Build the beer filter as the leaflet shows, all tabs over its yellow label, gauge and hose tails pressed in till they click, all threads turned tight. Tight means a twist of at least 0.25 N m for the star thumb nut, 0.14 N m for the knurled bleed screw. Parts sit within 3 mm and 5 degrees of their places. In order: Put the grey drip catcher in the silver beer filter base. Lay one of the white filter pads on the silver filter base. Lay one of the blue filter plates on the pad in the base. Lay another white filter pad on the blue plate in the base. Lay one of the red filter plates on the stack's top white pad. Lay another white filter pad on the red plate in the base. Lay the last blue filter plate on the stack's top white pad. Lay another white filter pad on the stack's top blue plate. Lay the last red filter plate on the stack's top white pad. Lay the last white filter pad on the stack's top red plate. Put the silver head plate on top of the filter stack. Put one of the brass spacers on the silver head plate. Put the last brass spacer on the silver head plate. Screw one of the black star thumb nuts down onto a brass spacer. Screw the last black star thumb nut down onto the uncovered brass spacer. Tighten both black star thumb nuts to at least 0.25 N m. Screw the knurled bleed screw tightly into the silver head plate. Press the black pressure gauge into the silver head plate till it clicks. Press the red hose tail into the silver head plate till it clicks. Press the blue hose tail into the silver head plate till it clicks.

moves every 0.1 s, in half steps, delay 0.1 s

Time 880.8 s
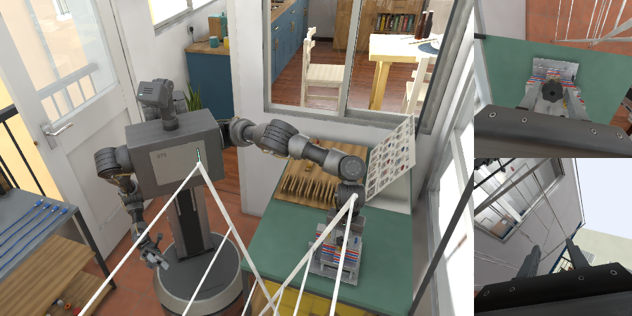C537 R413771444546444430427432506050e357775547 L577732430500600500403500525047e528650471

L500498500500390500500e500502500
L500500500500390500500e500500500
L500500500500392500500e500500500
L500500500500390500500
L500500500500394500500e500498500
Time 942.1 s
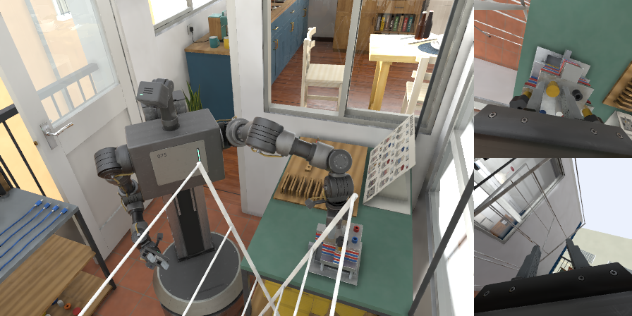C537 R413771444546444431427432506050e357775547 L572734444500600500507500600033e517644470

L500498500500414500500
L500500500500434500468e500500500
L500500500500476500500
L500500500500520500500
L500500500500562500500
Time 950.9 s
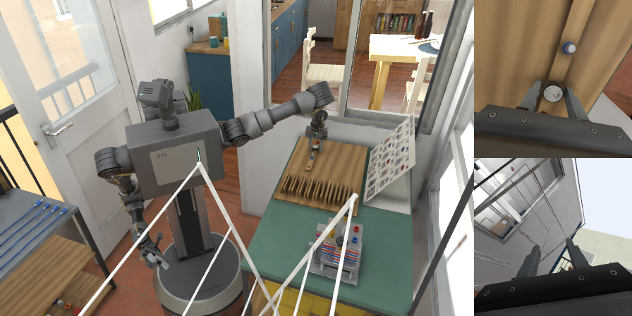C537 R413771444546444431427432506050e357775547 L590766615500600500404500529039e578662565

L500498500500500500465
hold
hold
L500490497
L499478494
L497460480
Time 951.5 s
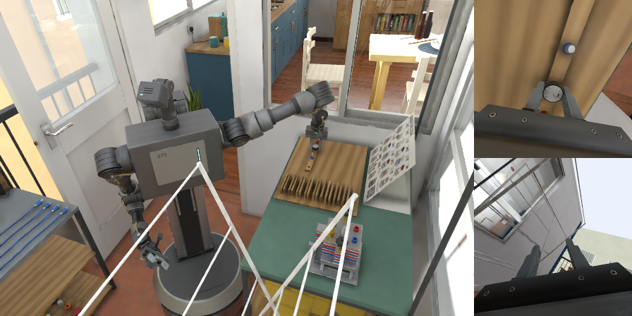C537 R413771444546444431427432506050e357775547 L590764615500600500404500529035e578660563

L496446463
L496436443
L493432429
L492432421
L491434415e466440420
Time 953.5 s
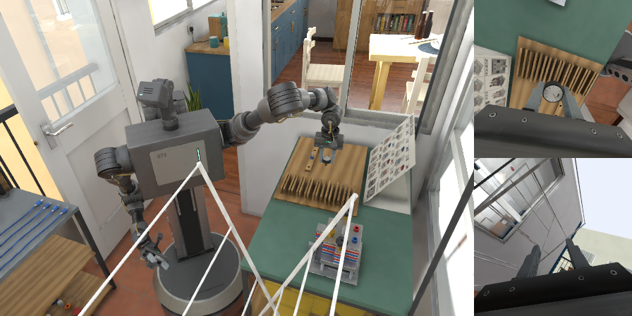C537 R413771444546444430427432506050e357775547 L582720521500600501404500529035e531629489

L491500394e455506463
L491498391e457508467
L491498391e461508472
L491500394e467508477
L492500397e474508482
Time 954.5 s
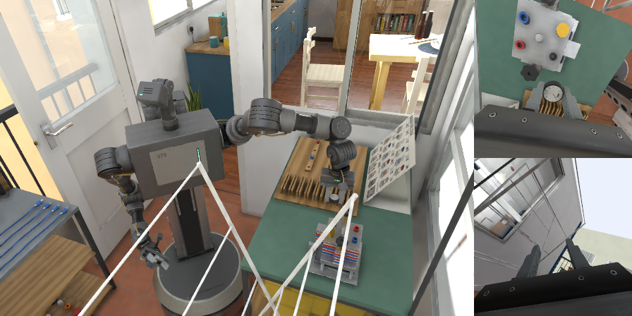C537 R413771444546444430427432506050e357775547 L577721464500600501404500529035e517635477

L496520446
L500526473
L501526488
L501520496
L500512500
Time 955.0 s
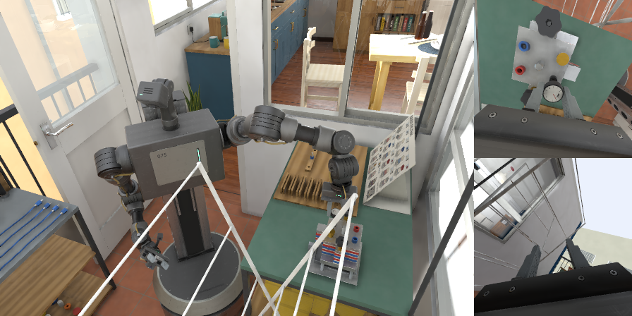C537 R413771444546444430427432506050e357775547 L577727456500600500404500529034e518639474

hold
L499500502
L500500500
hold
hold
hold
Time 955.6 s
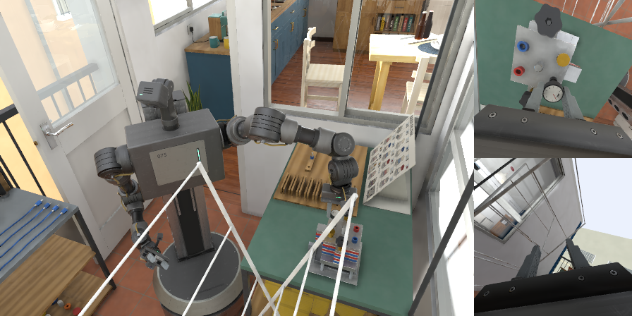C537 R413771444546444431427432506050e357775547 L577728456500600500404500529034e518640473

hold
L499502502
hold
L498504499
L498504499
L500508500
L500510500
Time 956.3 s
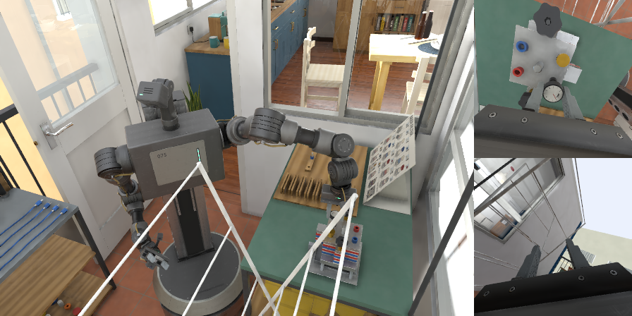C537 R413771444546444431427432506050e357775547 L577729456500600500404500529034e518640473

L500512500
L500512500
hold
L500502500
hold
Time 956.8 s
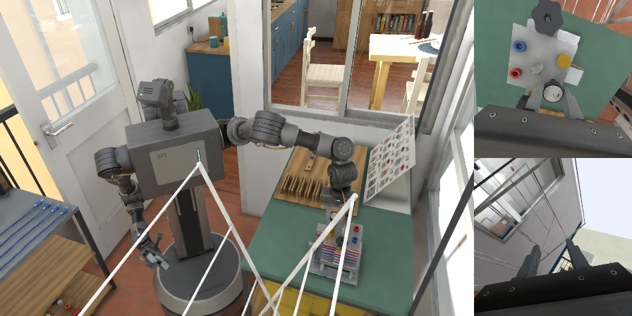C537 R413771444546444431427432506050e357775547 L577731456500600500404500529034e519642472

hold
L500504500
L500510500
L500516500
L500518500
L500524500
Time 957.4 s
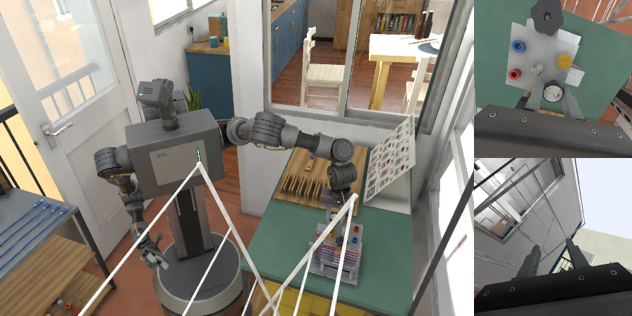C537 R412771444545444431427432506050e357775547 L577733456501600499404501529034e519643471

L500528500
hold
hold
L500522500
L500516500
L500508500
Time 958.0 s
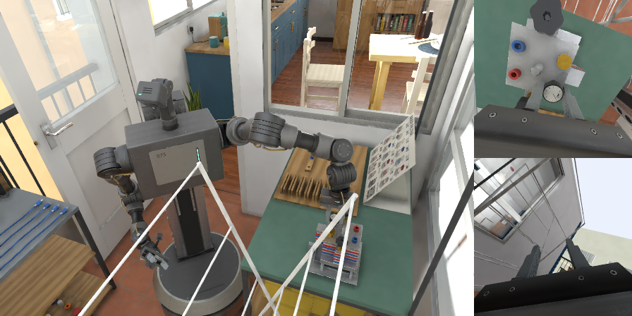C537 R412771444546444431427432506050e357775547 L577733456501600499404501529035e519643471

L500498500
L500492500
L500488500
hold
hold
hold
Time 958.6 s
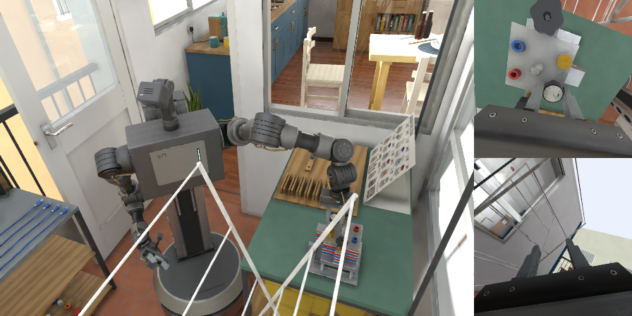C537 R413771444546444430427432506050e357775547 L577733456500600500404500529035e518643471

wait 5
L500488500500500500514
hold
hold
hold
hold
L500494500
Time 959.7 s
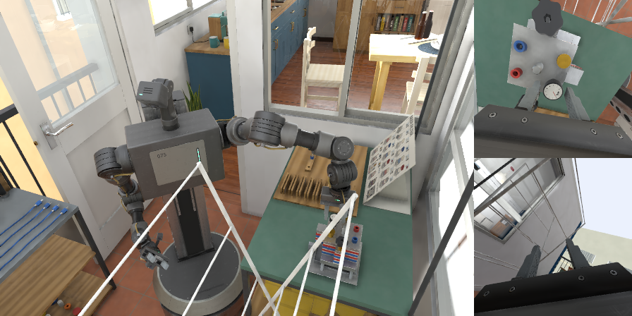C537 R413771444546444431427432506050e357775547 L577731456500600500404500529048e518642472

L500480500
L499456504
L499438509500500500492e496462527
L502436526501500498500e494458530
L506446548503500500500
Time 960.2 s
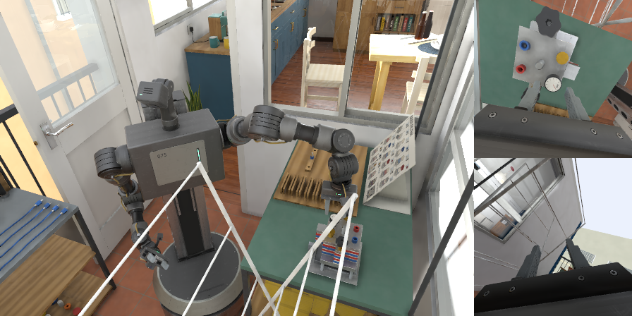C537 R413771444546444431427432506050e357775547 L577723457500600500404500529044e518637475

L508464572503500500500
L512482594503500500500
L511494606504500501500
L512500611506500499500
L512502611e512492511
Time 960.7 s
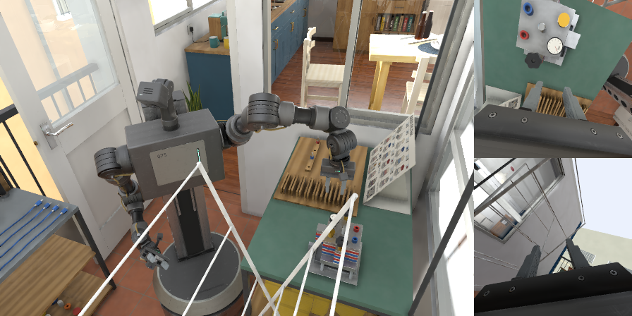C537 R413771444546444431427432506050e357775547 L579714477501600502404500529040e516630480

L512500611506500499500e521492515
L514500612e526494516
L512502611506500499500e532498517
L514502612506500499500
L512500611506500499500
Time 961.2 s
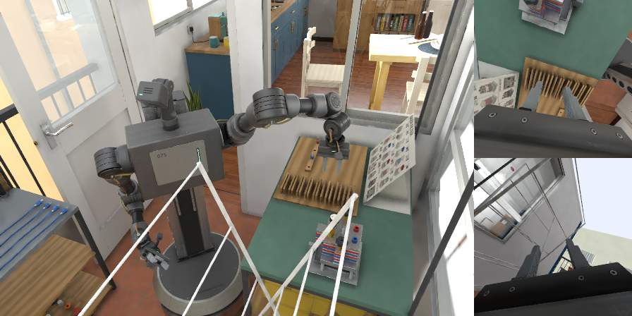C537 R413771444546444431427432506050e357775547 L583714510502600505404500529040e524628485

L512500611506500499500
L512500611506500499500
L512500611506500499500
L512500611506500499500e550496547
L512500611506500499500
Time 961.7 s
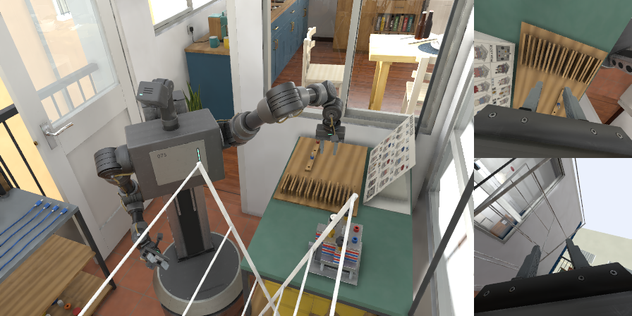C537 R413771444546444431427432506050e357775547 L586714537503600509404500529040e535628493

L513500610506500499500
L513500610
L513500610504500498500
L512504608507500497500
L512508608e544506570
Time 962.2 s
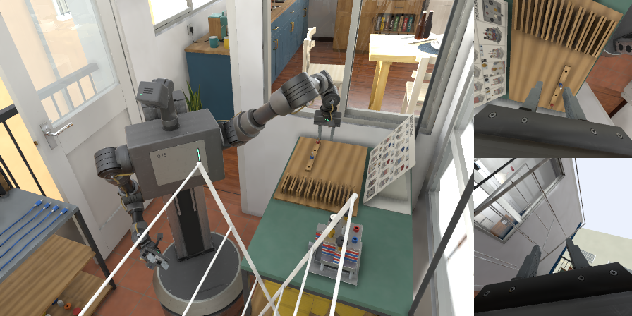C537 R413771444546444431427432506050e357775547 L589714567504599512404500529040e549628509

L511522603504500498500e545510575
L510536600504498498500
L513548597
L512556591503500500500
L510558590504500498500
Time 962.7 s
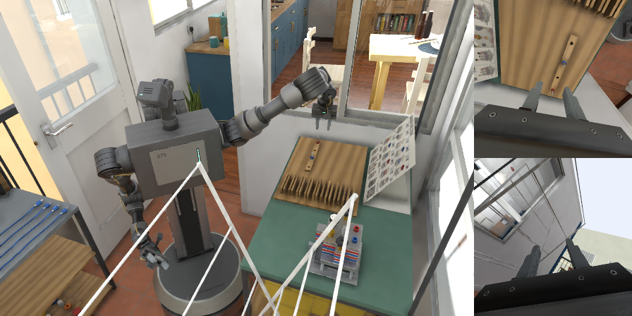C537 R413771444546444431427432506050e357775547 L592722595505599516404500529040e562633530

L510560590504500498500
L510560590504500498500
L510560590e527546583
L511560586504500498500e521548581
L509562575
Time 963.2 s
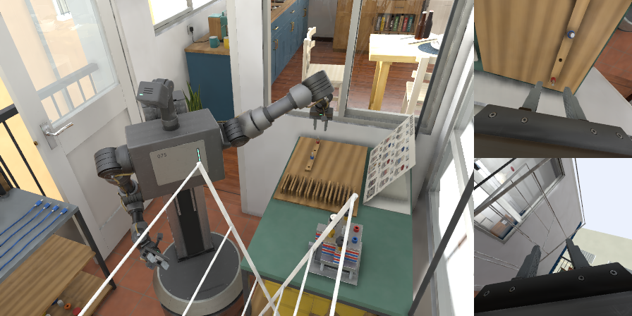C537 R413771444546444431427432506050e357775547 L595738620505598518404500529040e572645552

L507556553
L505548535
L503534517
L501520506
L500510500
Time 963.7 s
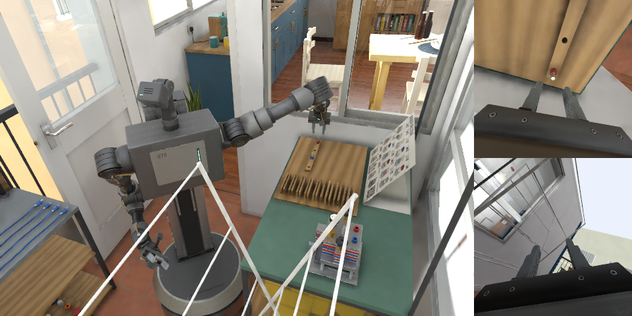C537 R413771444546444431427432506050e357775547 L596753633506598519404500529040e576658566

hold
hold
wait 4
L501506498
L502516497
L502532497
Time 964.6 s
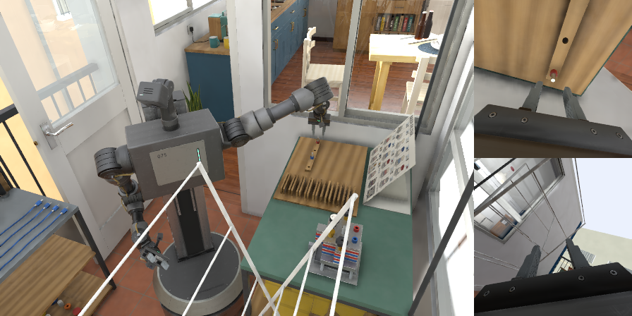C537 R413771444546444431427432506050e357775547 L596754633506598519404500529040e577658566

L502544497
L501546498
L500542500
L498530499
L500516500
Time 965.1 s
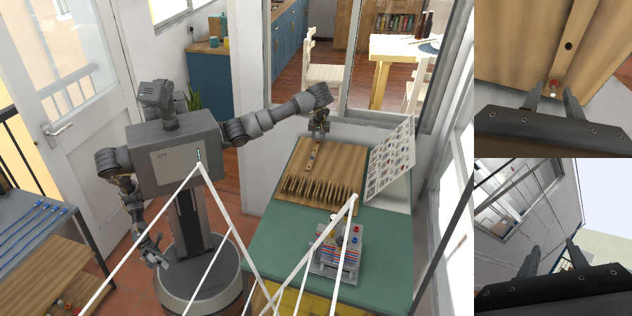C537 R413771444546444431427432506050e357775547 L597766633506598519404500529040e578665568

hold
hold
L498500499500500500460
hold
hold
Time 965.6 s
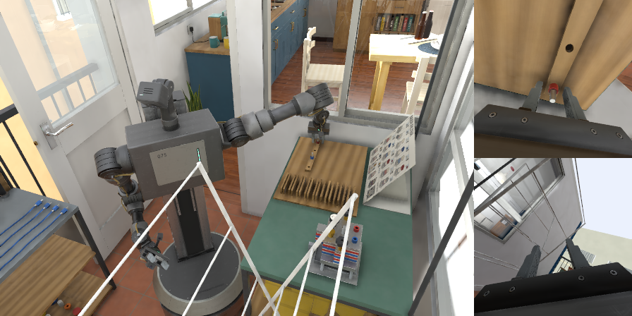C537 R413771444546444431427432506050e357775547 L597767633506598519404500529032e578665568

hold
hold
hold
L500496500
L501488498
L500478493
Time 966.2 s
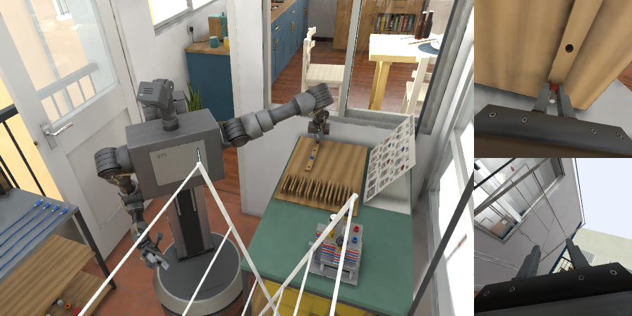C537 R413771444546444431427432506050e357775547 L597767633506598519404500529016e578665568

L499460480e493464478
L500446461e489448463
L498434440
L497432424
L498432416
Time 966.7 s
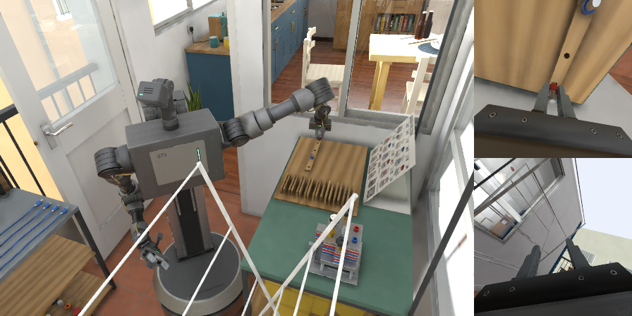C537 R413771444546444430427432506050e357775547 L597754623507598520404501529016e575652555

L499436411
L498438408e466444415
L498440408e461448416
L498448406e458456417
L498456401e456466416
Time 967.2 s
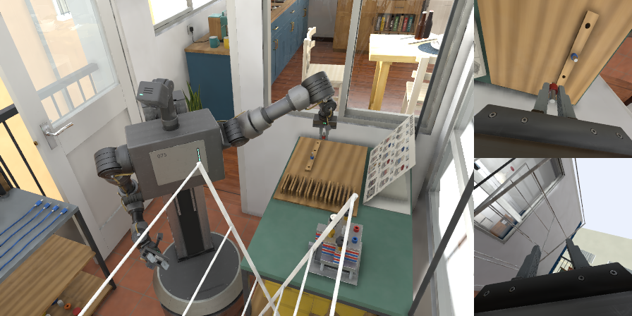C537 R413771444546444430427432506050e358775547 L597737599507598520404501529016e566638532

L498466398e455472417
L497472396e454478419
L499474394e452482422
L499476394e448484427
L499476394e447486433
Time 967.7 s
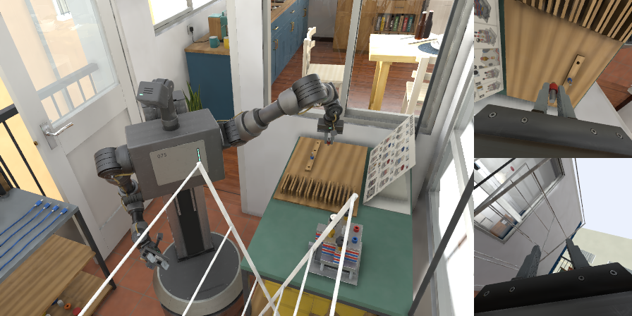C537 R413771444546444430427432506050e358775547 L596728570506598520404500529016e553632510

L499476394e444488437
L499476394e444490444
L497476393e444490451
L499476394e447490458
L499476394e449492464
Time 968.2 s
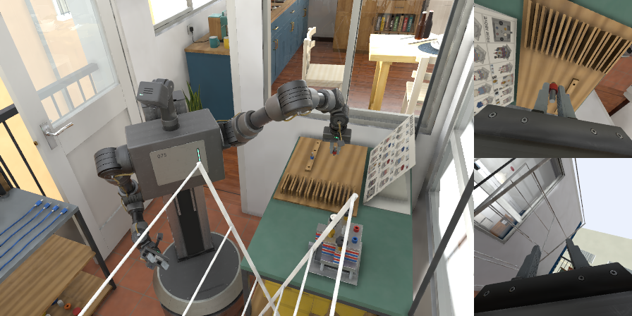C537 R413771444546444430427432506050e358775547 L596722544506598520404500529016e541630497

L500476392e453492469
L499476394e458492476
L497476393e464492482
L497476393e470494487
L499476394e479496492
